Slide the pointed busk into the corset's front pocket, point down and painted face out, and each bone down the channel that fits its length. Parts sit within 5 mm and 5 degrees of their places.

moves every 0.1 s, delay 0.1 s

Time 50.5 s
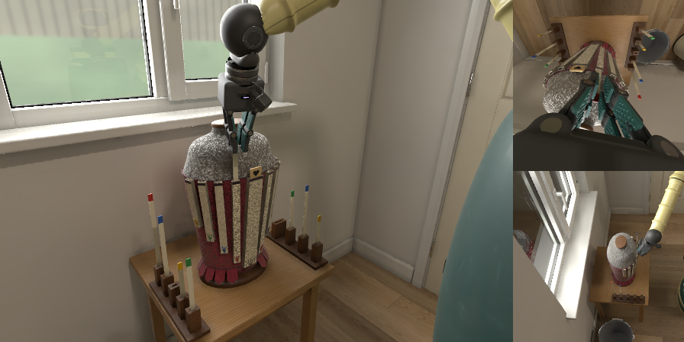C521 R490548417491595531406503465011e602440422

R499538504e484510504
R500528503e487508502
R500519501e491505501
R500509500e495503501
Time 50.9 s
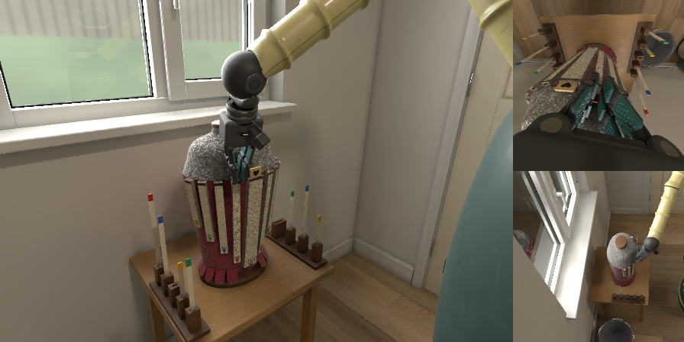C521 R490565419491595531406503465011e594444424

R500502500
R500501500
hold
R500501500500500500514
R500501500500500500510
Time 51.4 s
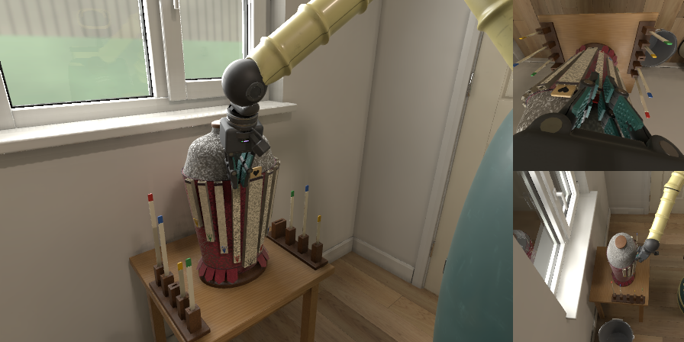C521 R490567419491594532406503465011e593445423

hold
hold
R500497499
R501488496
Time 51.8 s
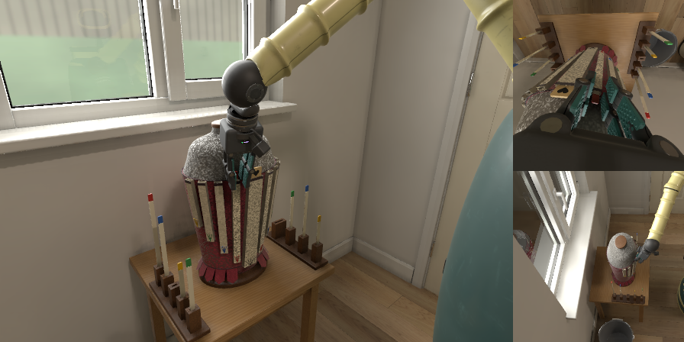C521 R490567419491594532406503465021e593445423

R500479492
R494484483499497500500e501497497
R486497474499494500504e489503496
R479513470499492500500e477508493
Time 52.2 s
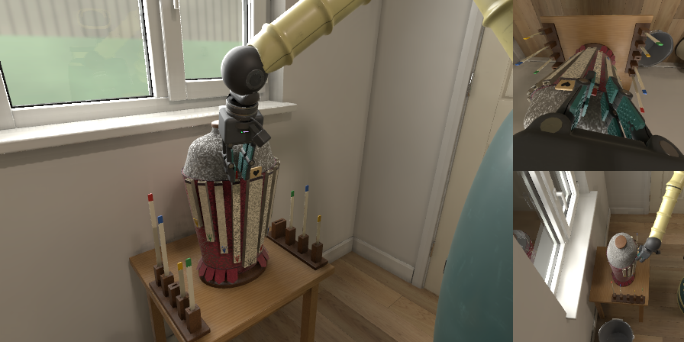C521 R489561415490594531407502463021e595443422

R476524469499492500503e469512492
R476529470499492500500e466515492
R475530471499491501500e466516492
R476529470499491501500e467517492
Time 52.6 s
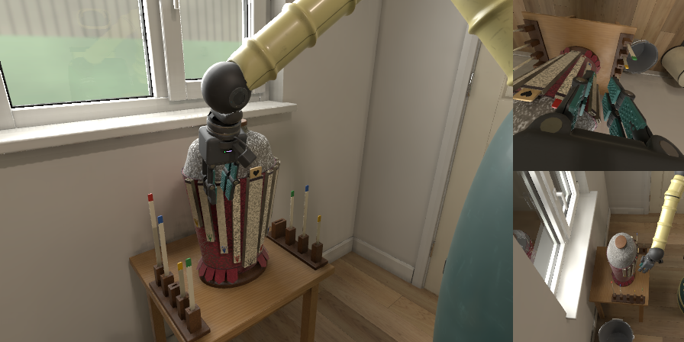C521 R479570402487595529412502452027e582448418

R477529471499491501503e468518491
R479533475499492501500e469519490
R484534482499494501500e472518491
R491530489e479514494
